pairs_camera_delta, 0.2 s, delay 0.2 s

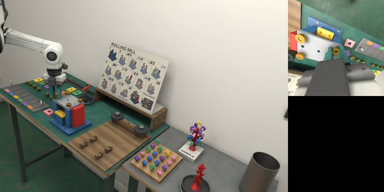R -451 -1 1161, -12 88 46, -99 -14 2, 24. Base. Camera 741, 12 -88 -46

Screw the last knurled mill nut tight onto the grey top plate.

position x=+0 y=+0 z=+0 rotation rx=+0.1 ry=-0.7 rz=-0.4 grip=+11 | base forward=+0 left=+0 turn_left=+0.0
